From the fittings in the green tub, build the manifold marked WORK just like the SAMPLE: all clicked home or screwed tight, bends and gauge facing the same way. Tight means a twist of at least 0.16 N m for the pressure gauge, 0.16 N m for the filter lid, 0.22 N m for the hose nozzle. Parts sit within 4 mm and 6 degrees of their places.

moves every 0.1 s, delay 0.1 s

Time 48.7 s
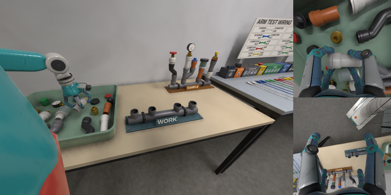C533 R593481289500600500427500568126t500427623i572500623m500572623r428500623e608435218 L421574355503599512562508422046t500527622i534500623m500467622r473500622e375500295 E543533

L550480500515506495500
L551483500515506494500
L552484500515505494500
L552486500514505494500
L552487500514505494500
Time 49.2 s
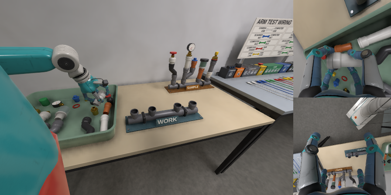C533 R593481289500600500427500568126t500427623i572500623m500572623r428500623e608435218 L449564356515592537555524420046t500527622i534500623m500467622r473500622e379507297 E543533

L552488500515504494500
L552489500515503494500e528529508
L552490500515504494500
L552491500515504494500
L553492500515503494500
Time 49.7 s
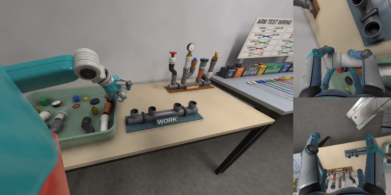C533 R593481289500600500427500568126t500427623i572500623m500572623r428500623e608435218 L478559357527576559552540425046t500527622i534500623m500467622r473500622e393523301 E543533

L553493500515503494500e540527502
L552493500515503495500e540523501
L552494500515502495500e541521499
L553494500515502494500e542520498
L553495500515502494500e542517497
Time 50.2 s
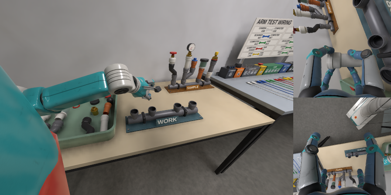C533 R593481289500600500427500568126t500427623i572500623m500572623r428500623e608435218 L507556358536554576554554435046t500527622i534500623m500467622r473500622e415537301 E543533

L552496500516502495500e543514496
L552496500516502495500e544510496
L553497500516502495500e544507496
L553498500516502494500e546504497
L553499500516502495500e547501499
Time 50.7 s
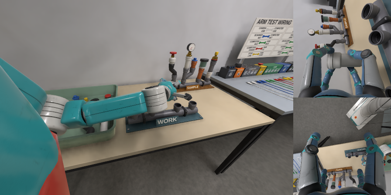C533 R593481289500600500427500568126t500427623i572500623m500572623r428500623e608435218 L536554358543526586558566451046t500527622i534500623m500467622r473500622e439544299 E543533

L552500500516501495500i467501484m500533485r531501483e549496501
L549500500514501496500i467501484r531501483
L544501500510501497500i467501485r531501483
L535504500506501498500i467501485r531501483
L523507500i467501485r531501483
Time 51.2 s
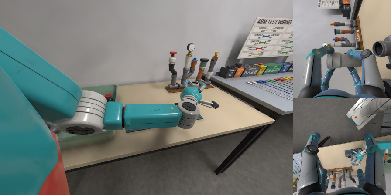C533 R593481289500600500427500568126t500427623i572500623m500572623r428500623e608435218 L563555358546501589562571467046t500527622i534500622m500467622r473500622e466541299 E543533

L513507501i467502485r531501483
L505503500i467502485r531501483
Li467502485r531502483
Li467502485r531502483
L499498500i467502485r531502483
